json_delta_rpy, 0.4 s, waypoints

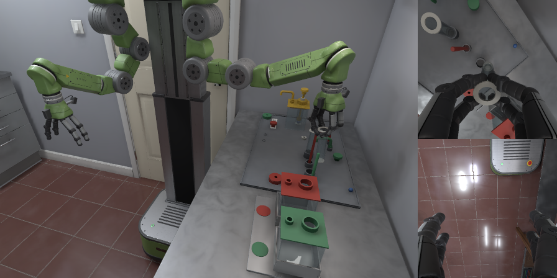R 373 -265 972, 0 0 -100, 0 100 0, 126, tips 18 -74 147, 18 74 147, -18 74 147, -18 -74 147. L 144 657 1025, 0 7 -100, 68 73 5, 0, tips 19 7 144, 18 -8 144, -18 -10 145, -18 9 145. Base. Camera 982 514 1454, -81 -27 -52, -31 95 -1

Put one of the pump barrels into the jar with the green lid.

{"right": {"position": {"x": 0.6, "y": 0.2, "z": -0.1}}, "left": {"position": {"x": 90.3, "y": 56.6, "z": 50.0}, "rotation": {"roll": 8.3, "pitch": -0.7, "yaw": -9.5}, "thumb": {"thumb_x": -1.0, "thumb_y": -9.0, "thumb_z": -4.0}, "index": {"index_x": 0.0, "index_y": 13.0, "index_z": -5.8}, "middle": {"middle_x": 0.0, "middle_y": 17.0, "middle_z": -7.8}, "ring": {"ring_x": 0.0, "ring_y": -14.8, "ring_z": -6.8}}, "base": {"forward": 0.1, "left": 0.0, "turn_left": 0.0}}
